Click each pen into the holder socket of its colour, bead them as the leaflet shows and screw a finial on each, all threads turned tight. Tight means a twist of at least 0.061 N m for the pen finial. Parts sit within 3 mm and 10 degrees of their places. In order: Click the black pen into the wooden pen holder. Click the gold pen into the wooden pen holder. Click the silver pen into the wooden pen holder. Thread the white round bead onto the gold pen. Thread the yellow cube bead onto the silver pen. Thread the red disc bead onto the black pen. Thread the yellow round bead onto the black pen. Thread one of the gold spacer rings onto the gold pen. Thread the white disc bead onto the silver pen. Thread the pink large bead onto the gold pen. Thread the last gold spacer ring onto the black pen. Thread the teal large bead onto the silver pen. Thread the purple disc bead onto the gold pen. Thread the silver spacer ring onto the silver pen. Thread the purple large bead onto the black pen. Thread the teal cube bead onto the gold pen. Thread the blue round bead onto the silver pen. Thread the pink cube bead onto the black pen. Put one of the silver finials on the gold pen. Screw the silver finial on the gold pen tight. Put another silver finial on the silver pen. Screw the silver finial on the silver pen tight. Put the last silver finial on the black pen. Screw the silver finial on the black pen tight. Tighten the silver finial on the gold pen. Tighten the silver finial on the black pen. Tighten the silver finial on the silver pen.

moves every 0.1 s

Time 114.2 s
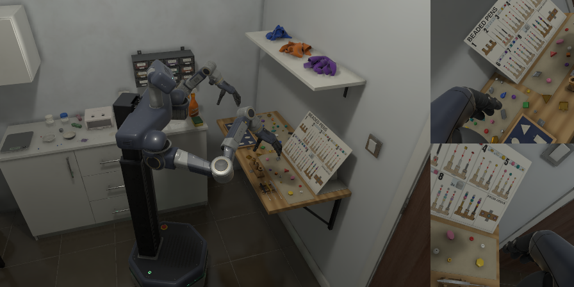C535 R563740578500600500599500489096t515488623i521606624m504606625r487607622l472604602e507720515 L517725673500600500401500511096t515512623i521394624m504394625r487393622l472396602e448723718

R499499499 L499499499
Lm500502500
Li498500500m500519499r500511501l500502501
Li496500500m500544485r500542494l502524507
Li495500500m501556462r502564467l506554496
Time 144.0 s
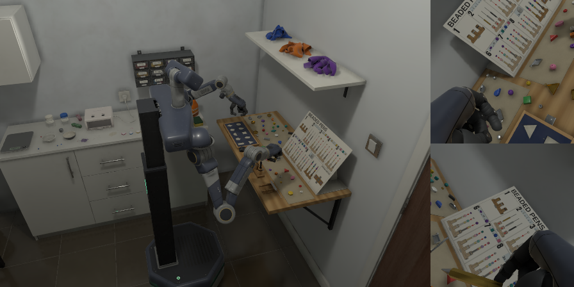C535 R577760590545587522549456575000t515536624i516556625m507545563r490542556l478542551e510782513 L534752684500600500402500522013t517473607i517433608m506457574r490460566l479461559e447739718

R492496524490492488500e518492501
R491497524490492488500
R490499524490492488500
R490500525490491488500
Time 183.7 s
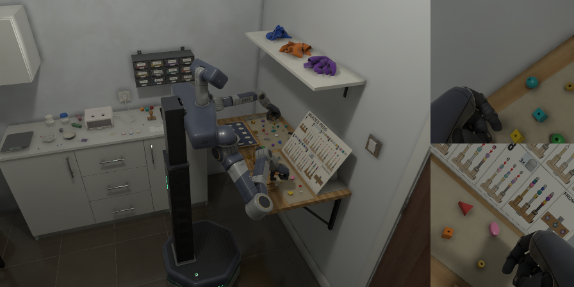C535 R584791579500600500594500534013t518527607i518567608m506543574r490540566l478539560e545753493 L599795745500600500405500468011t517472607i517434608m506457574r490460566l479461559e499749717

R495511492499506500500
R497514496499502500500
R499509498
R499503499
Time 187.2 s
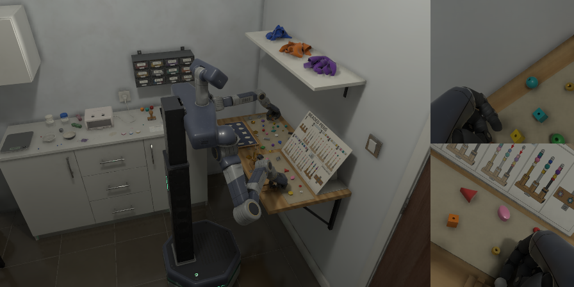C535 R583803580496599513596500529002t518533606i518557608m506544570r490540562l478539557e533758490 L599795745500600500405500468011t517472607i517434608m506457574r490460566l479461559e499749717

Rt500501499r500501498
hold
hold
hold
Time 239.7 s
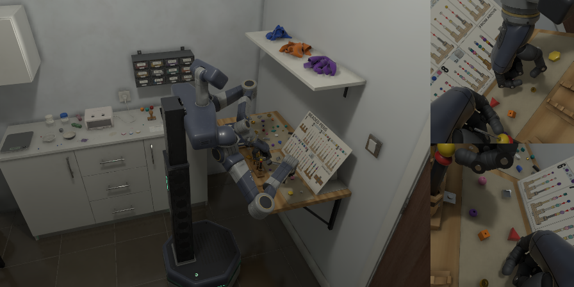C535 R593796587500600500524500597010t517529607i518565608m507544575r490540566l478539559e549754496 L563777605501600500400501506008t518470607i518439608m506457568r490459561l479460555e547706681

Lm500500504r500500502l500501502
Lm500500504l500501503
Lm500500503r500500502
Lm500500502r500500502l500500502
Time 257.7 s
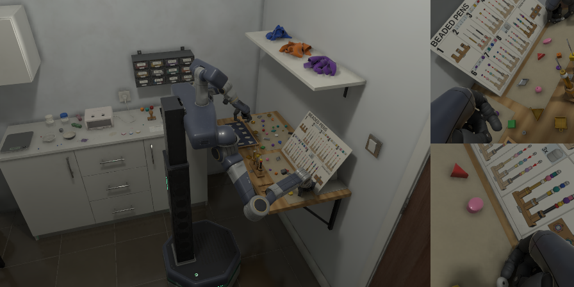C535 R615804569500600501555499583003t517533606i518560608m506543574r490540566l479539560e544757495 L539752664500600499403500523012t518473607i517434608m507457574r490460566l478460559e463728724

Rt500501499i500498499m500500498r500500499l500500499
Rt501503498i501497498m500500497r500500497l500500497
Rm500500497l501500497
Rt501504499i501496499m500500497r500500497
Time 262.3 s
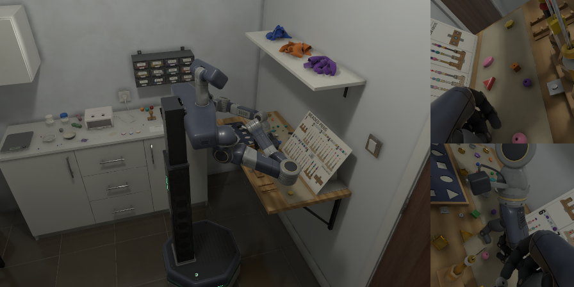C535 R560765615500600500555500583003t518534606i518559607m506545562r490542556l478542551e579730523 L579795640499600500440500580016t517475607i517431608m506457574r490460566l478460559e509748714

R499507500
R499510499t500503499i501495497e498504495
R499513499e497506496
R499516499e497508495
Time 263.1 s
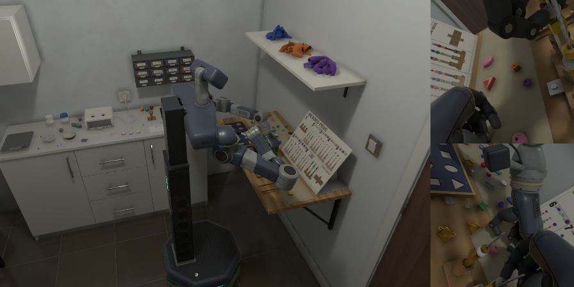C535 R560776615500600500555500583003t518534606i518558607m506545562r490542556l478542551e577736521 L579795640499600500440500580016t517475607i517431608m506457574r490460566l478460559e509748714

hold
hold
Rt500503499i501496498
Rt500501500i500499500
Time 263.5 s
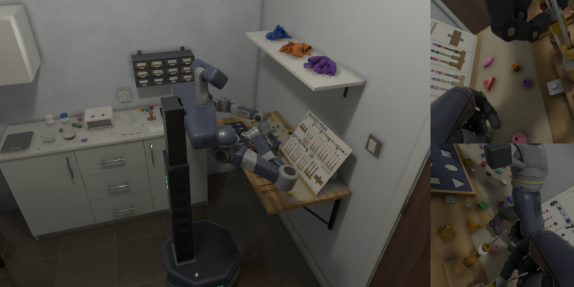C535 R560776615500600500555500583003t518534606i518558607m506545562r490542556l478542551e577736521 L579795640499600500440500580016t517475607i517431608m506457574r490460566l478460559e509748714

Rt500499500i500501500
Rt500498500i500502500
Rt500496501i500504500
Rt500495501i499504500
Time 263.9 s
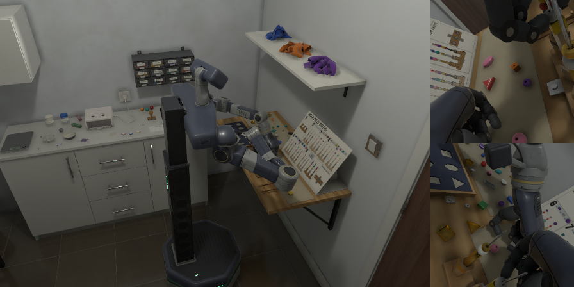C535 R560776615500600500555500583006t518532606i518561607m506545562r490542556l478542551e577736521 L579795640499600500440500580016t517475607i517431608m506457574r490460566l478460559e509748714

Rt500496500i499505500m500499505r500500503l500499504
Ri499504500m500498507r500499504l500499503
Rm500499508r500498507l501498506
Rm500500506r500499504l500499503
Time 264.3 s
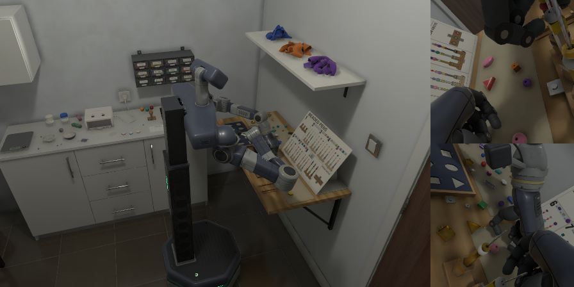C535 R560776615500600500555500583012t518528606i517566607m506543569r490541560l478540554e577736521 L579795640499600500440500580016t517475607i517431608m506457574r490460566l478460559e509748714

Rm500500505r500500504l500500503
Rr500500502l500500502
Rr500500502
Rr500500502
Rr500500502l500500501
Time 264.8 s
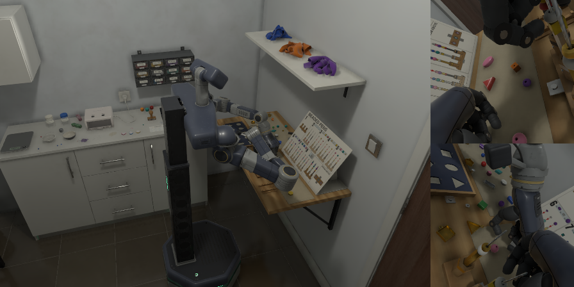C535 R560776615500600500555500583012t518528606i517566607m506543574r490541565l478540558e577736521 L579795640499600500440500580016t517475607i517431608m506457574r490460566l478460559e509748714

R499498500r500499501
R499493500
R499485499
R499475498l501499501
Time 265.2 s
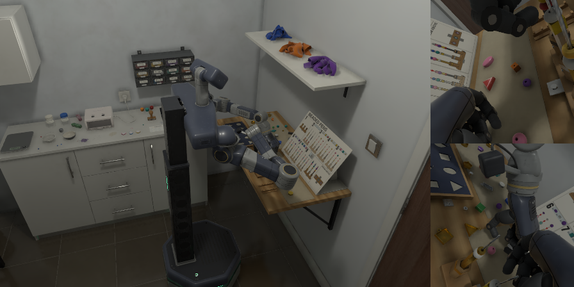C535 R560771615500600500555500583012t518528606i517566608m506543574r490540566l478540559e578735522 L579795640499600500440500580016t517475607i517431608m506457574r490460566l478460559e509748714

R500468494
R502469481500502500500e495484481
R505474467500503501500e483489464
R506482458500504501500
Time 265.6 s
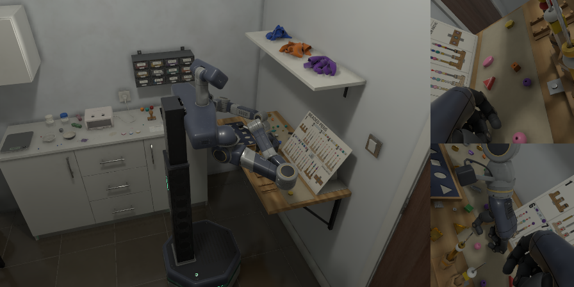C535 R561759605500600501558500582012t518528606i517566608m506543574r490540566l479539560e575729514 L579795640499600500440500580016t517475607i517431608m506457574r490460566l478460559e509748714

R507488453500504500500
R507491452500505500500
R507492453499505500500
R507492454499505500500e448513463
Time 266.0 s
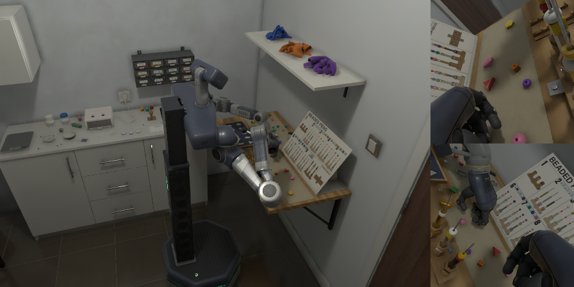C535 R565755584500600501564499577012t518528606i517566608m506543574r490540566l479539560e556734493 L579795640499600500440500580016t517475607i517431608m506457574r490460566l478460559e509748714

R508492455499505501500
R507492458499504501500
R505493464500503500500 L499500500
R504495473
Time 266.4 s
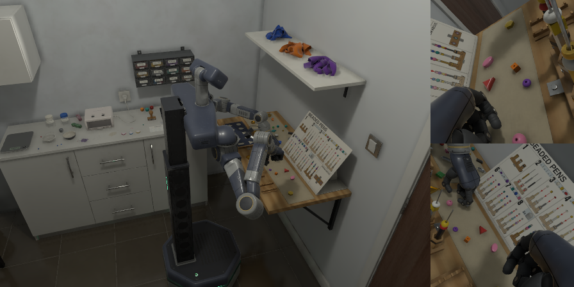C535 R568752567500600501568499573012t518528606i517566608m506543574r490540566l479539560e535741483 L579795640499600500440500580016t517475607i517431608m506457574r490460566l478460559e509748714

R502497482499501500500
R501498491
R500499498
hold
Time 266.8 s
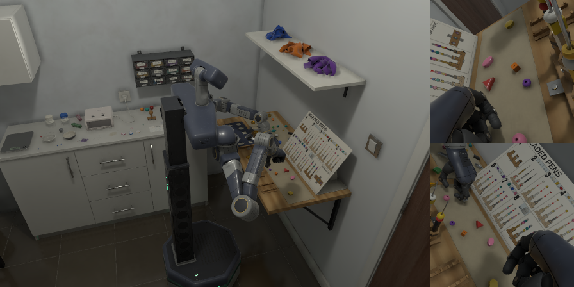C535 R569752563500600500568500573012t518528606i517566608m506543574r490540566l479539560e530743482 L579795640499600500440500580016t517475607i517431608m506457574r490460566l478460559e509748714

hold
L498502499
L497505498
L496508498
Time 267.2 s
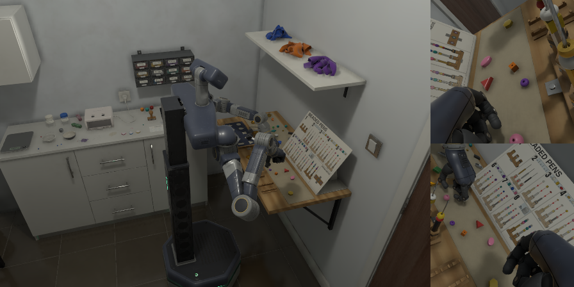C535 R569752563500600500568500573012t518528606i517566608m506543574r490540566l479539560e531743482 L579797640499600500440500580016t517475607i517431608m506457574r490460566l478460559e508749714

L496511498500500499500
L496512498
L497512498
L498510499
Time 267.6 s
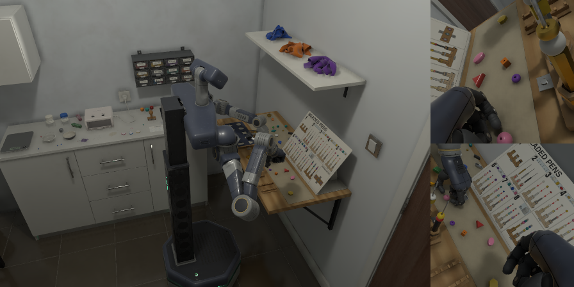C535 R569752563500600500568500573012t518528606i517566608m506543574r490540566l479539560e531743482 L578802639500600500440500580016t517475607i517431608m506457574r490460566l478460559e507752713

L499507500
hold
L499501500
hold
hold
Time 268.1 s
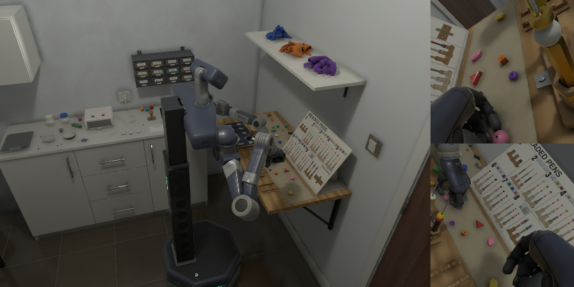C535 R569752563500600500568500573012t518528606i517566608m506543574r490540566l479539560e531743482 L578804639500600500440500580016t517475607i517431608m506457574r490460566l478460559e506753713

L499499500t500496500i500504500
Lt500495500i500505500
Li500505500
Li501505500
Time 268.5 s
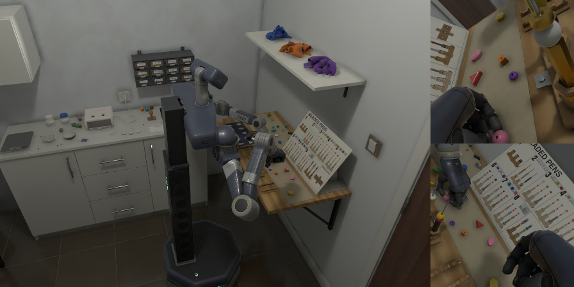C535 R569752563500600500568500573012t518528606i517566608m506543574r490540566l479539560e531743482 L578803639500600500440500580009t517471607i517436608m507457574r490460566l478460559e506753713

Li501505500
Lt501499500i501505500
Lt500497500i500505500
Lt500500499i500501499m500500499
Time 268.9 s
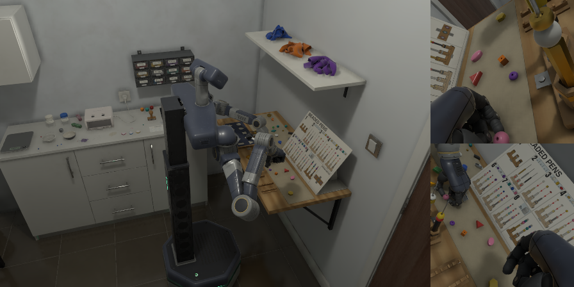C535 R569752563500600500568500573012t518528606i517566608m506543574r490540566l479539560e531743482 L578803639500600500440500580006t517470607i518440609m507457574r490460566l478460559e506753713

Lt500499498i500501498m500500497r500499498l501500498
Lt501498498i501503498r500500497
Lt501497499m500500497l500500497
Lm500500497r500500497
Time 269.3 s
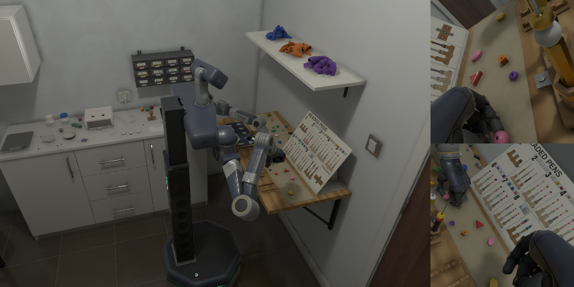C535 R569752563500600500568500573012t518528606i517566608m506543574r490540566l479539560e531743482 L578803639500600500440500580006t518469606i518440608m507457571r490460563l479460557e506753713

Ll500500498
Lt499498499m500500498
hold
hold
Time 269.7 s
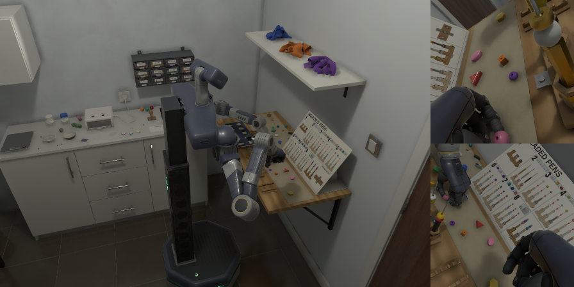C535 R569752563500600500568500573012t518528606i517566608m506543574r490540566l479539560e531743482 L578803639500600500440500580005t517468606i518440608m507457569r490460561l479460555e506753713

L499492500
L499484500500499500500
L496475498501498500500e505486505
L492467496501496500500e504482507
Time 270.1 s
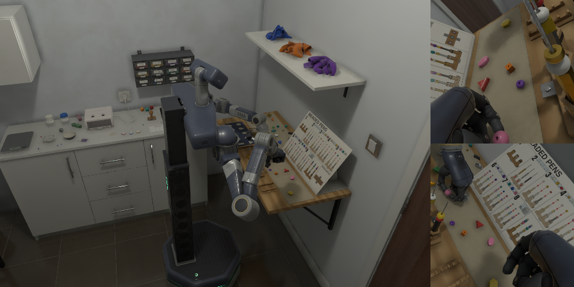C535 R569752563500600500568500573012t518528606i517566608m506543574r490540566l479539560e531743482 L577795638500600500439500579005t517468606i518440608m507457569r490460561l479460555e508750714

L487461494500493500500e502482507
L482458492500491500500e502481507
L480457490500490500500e506479505
L479457490500489500500e508478504
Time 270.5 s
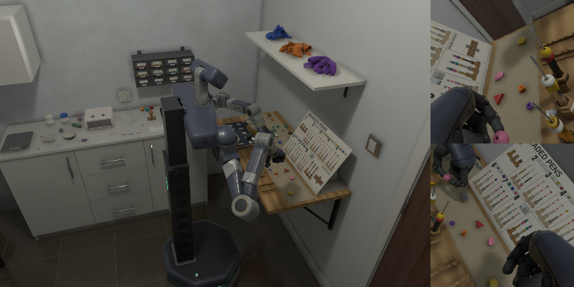C535 R569752563500600500568500573012t518528606i517566608m506543574r490540566l479539560e531743482 L570777634501600500428500569005t517468606i518440608m507457569r490460561l479460555e509741717

L479458490500489501500e511476502
L478459489500489501500e514476499
L477466488500491500500e513476499
L477476488500493500500
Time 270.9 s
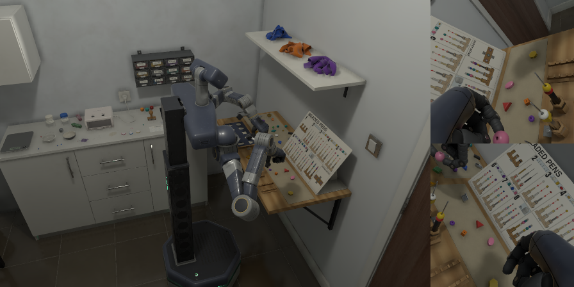C535 R569752563500600500568500573012t518528606i517566608m506543574r490540566l479539560e531743482 L560761630501600501418500558005t517468606i518440608m507457569r490460561l479460555e514731717

L481490491500495501500
L487500494
L493503497500499500500
hold
